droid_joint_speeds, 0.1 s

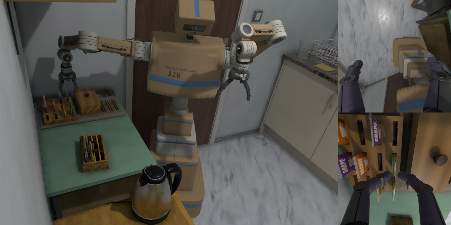R joints 119 42 90 101 68 16 9, 93 -656 118, 0 0 -100, -43 90 0, 10, tips 0 -14 146, 0 13 147. L joints 146 23 -112 101 -84 48 -109, 352 209 339, 0 0 -100, 0 -100 0, 126, tips 0 75 146, 0 -74 147. Torso joints 435. Base. Camera 1469 -153 937, -84 5 -54, 0 99 10

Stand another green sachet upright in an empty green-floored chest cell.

[-0.16, 0.10, 0.28, -0.05, -0.14, -0.15, 0.00, 0.99, 0.000, 0.000, 0.000, 0.000, 0.000, 0.000, 0.00, 0.00, 0.00, 0.00, 0.00, 0.00, 0.00, 0.00, 0.000, 0.000, 0.000, 0.000, 0.000, 0.000, 0.000, 0.000, 0.000, 0.00]
